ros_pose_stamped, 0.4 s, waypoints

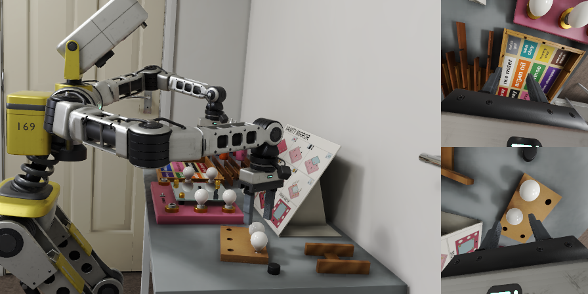R 517 -352 81, 0 0 -100, -87 -50 0, 58. L 499 229 123, -1 0 -100, -100 -2 1, 52. Base. Camera 205 -1303 430, 21 96 -18, 98 -19 8
right_pose: {position: {x: 0.5171, y: -0.3518, z: 0.0812}, orientation: {x: 0.866, y: -0.501, z: 0.000, w: 0.000}}
right_gripper: {position: 0.0579}
left_pose: {position: {x: 0.4994, y: 0.2292, z: 0.1226}, orientation: {x: 0.713, y: -0.701, z: -0.003, w: 0.001}}
left_gripper: {position: 0.0515}
base: {forward: 0.0000, left: 0.0000, turn_left: 0.000}

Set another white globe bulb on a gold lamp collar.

right_pose: {position: {x: 0.5174, y: -0.3510, z: 0.0485}, orientation: {x: 0.865, y: -0.501, z: 0.000, w: 0.000}}
base: {forward: 0.0002, left: 0.0000, turn_left: 0.000}
